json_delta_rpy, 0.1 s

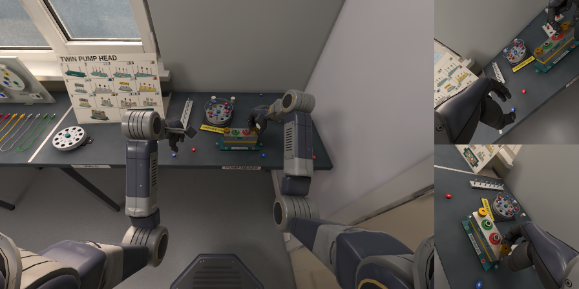R 600 -156 102, -1 0 -100, 87 49 0, 19, tips 14 30 124, 24 64 125, 6 64 125, -10 40 65, -21 39 59. L 502 140 133, -1 1 -100, -99 13 1, 31, tips 15 -24 124, 24 -70 125, 6 -70 125, -10 -40 66, -21 -39 59. Base. Head 0 52. Camera 109 0 635, 61 0 -79, 0 -100 0

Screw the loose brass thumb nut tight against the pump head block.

{"right": {"rotation": {"roll": -0.2, "pitch": -0.2, "yaw": -10.7}, "grip": 0.03, "ring": {"ring_x": 0.0, "ring_y": 0.0, "ring_z": -1.4}, "little": {"little_x": 0.4, "little_y": 0.0, "little_z": -1.5}}}
